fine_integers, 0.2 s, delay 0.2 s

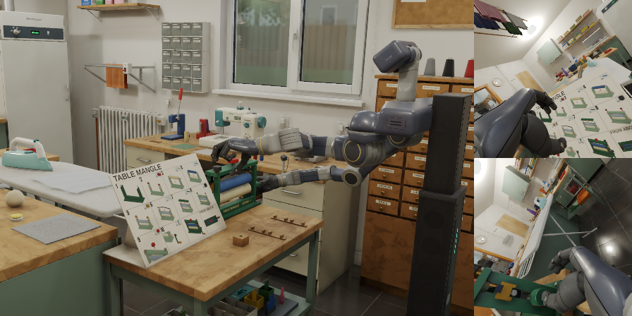R 687 -89 66, -6 100 3, 97 6 -25, 40, tips 14 20 124, 24 75 125, 6 76 125, -10 40 66, -21 39 60. L 464 416 281, 55 19 -81, -77 -27 -58, 54, tips 15 -12 124, 24 -81 125, 6 -81 125, -9 -40 66, -22 -39 59. Base. Camera -435 1604 644, 57 -79 -22, -81 -59 3
68702,-8894,6563,-12581,-10361,-9910,4045,1391,2017,12414,2361,7531,12501,593,7594,12497,-969,4011,6616,-2108,3937,5955,46389,41578,28123,-21194,14978,-4803,5404,1498,-1200,12430,2369,-8088,12520,600,-8122,12507,-948,-4007,6572,-2158,-3905,5941,0,0,0

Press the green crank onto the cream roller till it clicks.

68130,-10026,6832,-13763,-11081,-9661,4769,2066,1277,12594,2354,7593,12497,587,7554,12451,-975,4008,6588,-2081,3941,5963,46271,41929,28016,-21212,14978,-4831,5434,1484,-1212,12431,2364,-8128,12520,554,-8112,12504,-948,-4006,6578,-2145,-3906,5951,-4,113,48
